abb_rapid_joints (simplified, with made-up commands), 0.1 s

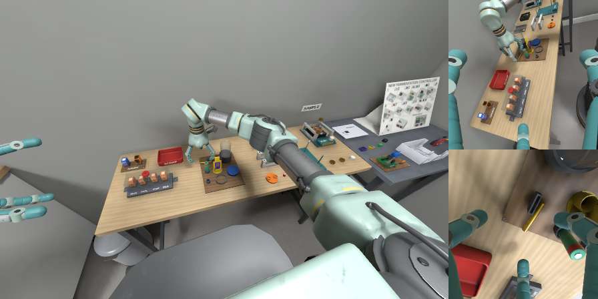R joints 78 12 -79 60 -141 111 21, 612 -75 57, 0 -1 -100, -99 17 0, 89, tips 0 -57 147, 44 26 147, -43 25 147. L joints 14 66 21 123 -84 89 -139, 378 277 323, 33 -85 -42, -91 -41 9, 142, tips 0 82 147, 71 -41 147, -71 -41 147. Torso joints 393. Base. Camera 104 -23 581, 68 -23 -70, -31 -95 0
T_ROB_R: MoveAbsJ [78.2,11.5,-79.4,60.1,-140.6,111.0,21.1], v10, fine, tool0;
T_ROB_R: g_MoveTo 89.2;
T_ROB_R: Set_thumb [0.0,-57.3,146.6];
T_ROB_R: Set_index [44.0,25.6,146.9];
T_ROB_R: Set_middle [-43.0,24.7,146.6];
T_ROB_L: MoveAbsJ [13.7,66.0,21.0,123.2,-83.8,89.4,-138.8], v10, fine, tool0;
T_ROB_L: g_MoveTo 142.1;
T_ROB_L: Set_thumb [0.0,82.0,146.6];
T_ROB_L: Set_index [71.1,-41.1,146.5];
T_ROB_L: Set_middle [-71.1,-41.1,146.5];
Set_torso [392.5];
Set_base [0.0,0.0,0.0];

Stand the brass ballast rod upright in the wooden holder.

T_ROB_R: MoveAbsJ [77.9,11.6,-79.4,60.5,-140.7,110.9,21.4], v20, fine, tool0;
T_ROB_R: g_MoveTo 70.0;
T_ROB_R: Set_thumb [0.0,-49.4,146.6];
T_ROB_R: Set_index [34.0,19.5,140.9];
T_ROB_R: Set_middle [-32.9,18.7,139.0];
Set_base [0.0,-0.1,0.0];
